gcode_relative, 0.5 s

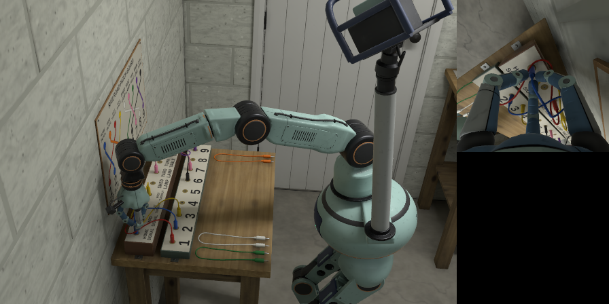R 630 246 94, 2 -1 -100, 49 -87 2, 10, tips 0 -16 145, 10 8 145, -8 6 144. Base. Camera 253 1469 1239, 7 -82 -57, -100 -9 2

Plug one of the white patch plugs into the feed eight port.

G91 G1 X0.0 Y0.0 Z0.0 A0.0 B0.0 C0.0 S25.5
M100 (thumb) 0.0 -14.6 1.8
M100 (index) 1.4 -0.4 1.7
M100 (middle) -3.2 1.6 2.1
